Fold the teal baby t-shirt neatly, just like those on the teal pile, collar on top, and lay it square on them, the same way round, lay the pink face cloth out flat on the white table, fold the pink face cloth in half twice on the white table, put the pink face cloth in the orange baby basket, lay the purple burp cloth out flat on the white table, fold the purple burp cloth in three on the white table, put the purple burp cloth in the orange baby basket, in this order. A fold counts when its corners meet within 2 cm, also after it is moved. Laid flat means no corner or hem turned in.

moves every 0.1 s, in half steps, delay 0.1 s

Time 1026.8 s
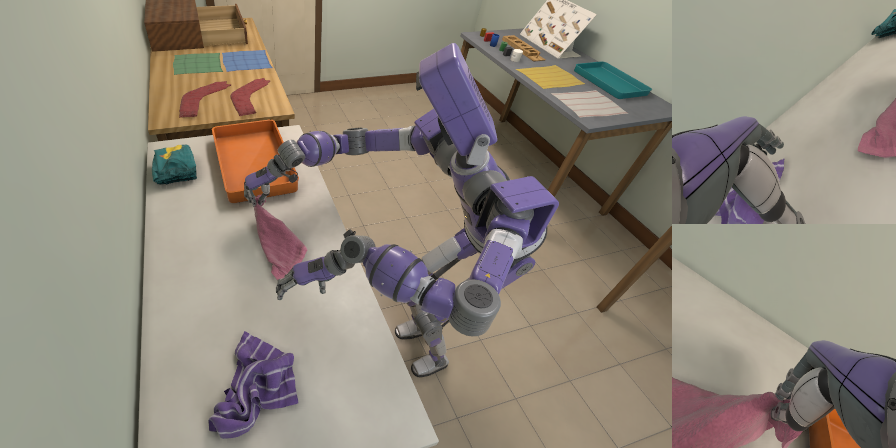C546 R449735501486599496404485477001t516534624i522549625m504549626r487547622e535706557 L494725406483598499598517511096t515509624i521396625m504395626r488395622e589679365

L491500547501496496500t500488500i500513500m500512500r500511500e467492521
L492504557502496494500t500489500i500511500m500512500r500512500
L489504562501494496500t500488500i500512500m500512500r500512500
L488508566501494496500t500494500i500512500m500512500r500512500
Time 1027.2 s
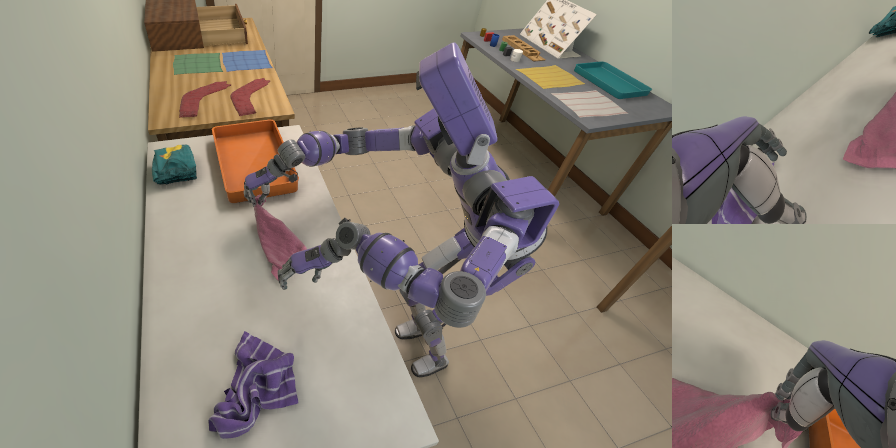C546 R449735501486599496404485477001t516534624i522549625m504549626r487547622e535706557 L493725416486599498598514514065t515492624i521412625m504411625r488410622e582678369

L488506566500494493500t500496500i500505500m500506500r500505500
L488508566500494493500t500497500i500504500m500505500r500505500e454496544
L489508564502494494500m500501500e455496547
L490510563501494496500t500489499i500507499m500503499r500503500e461500546
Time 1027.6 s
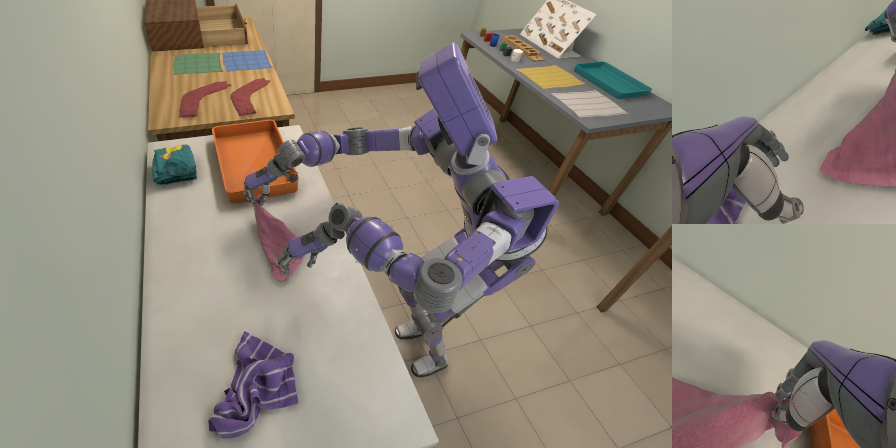C546 R449735501486599496404485477001t516534624i522549625m504549626r487547622e535706557 L490727430490600498598510519050t515485624i521421625m504420625r488420622e572679378

L490512563502494494500t500499500i500501500m500501500e460504550
L490516563502494494500m500502500e465508551
L489522564502494494500e464510555
L490522563501494496500e465508558
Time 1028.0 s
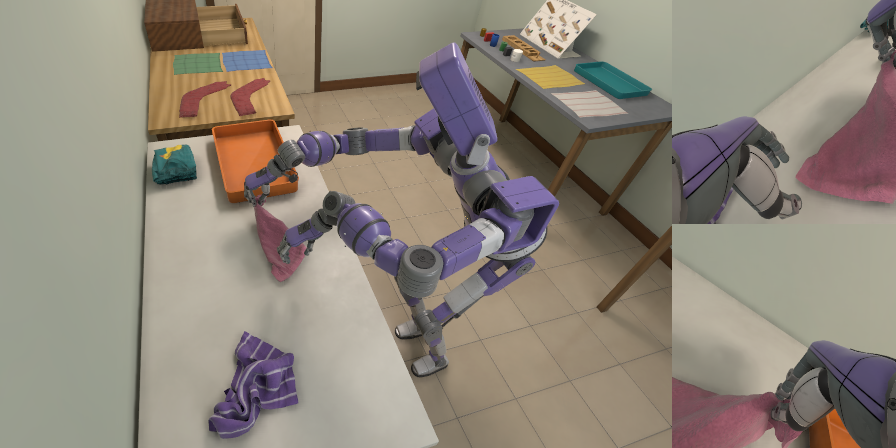C546 R449735501486599496404485477001t516534624i522549625m504549626r487547622e535706557 L488730443495600499597505523045t515482624i521423625m504422625r488421622e563680388

L491526561502494494500t500501500
L492526557501494496500
L493524548502496497500
L494520534502498497500
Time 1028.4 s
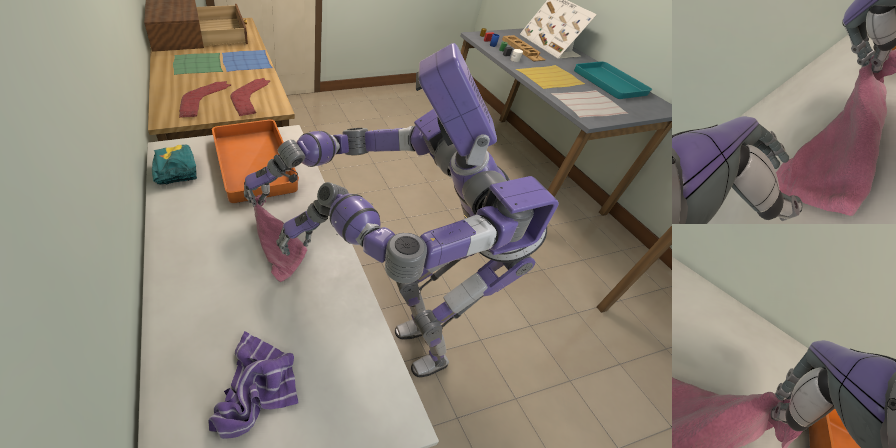C546 R449735501486599496404485477001t516534624i522549625m504549626r487547622e535706557 L487735455499600499596501527046t515484624i521422625m504422625r488421622e557682400

L496512524501498498500
L498508513
hold
hold
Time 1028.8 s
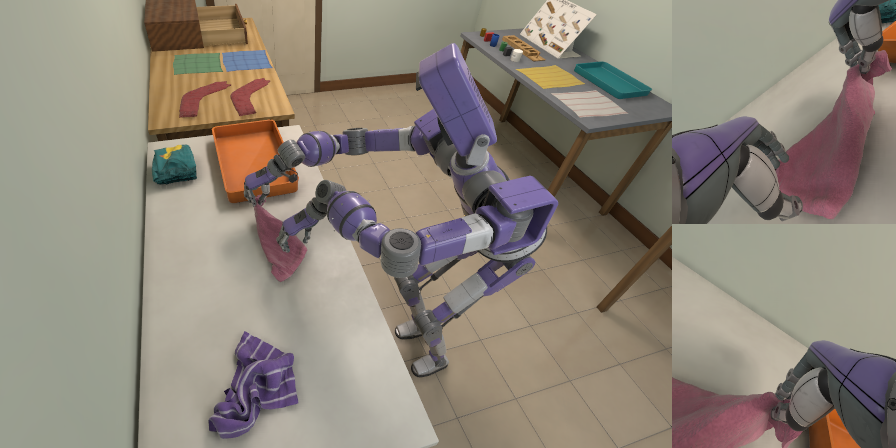C546 R449735501486599496404485477001t516534624i522549625m504549626r487547622e535706557 L486737460500600500596500528046t515484624i521422625m504422625r488422622e555684405

hold
L499502502t500499500i500501500m500501500r500501500
L498506506
L501512510
L500518512
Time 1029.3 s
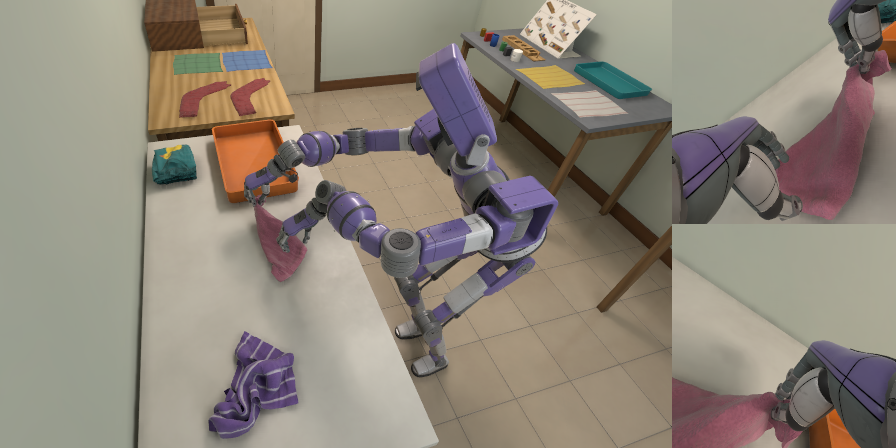C546 R449735501486599496404485477001t516534624i522549625m504549626r487547622e535706557 L486738460500600500596500528045t515483624i521423625m504423625r488422622e555684406

L500520514
L499522516
L498524513
L501528510e497506512
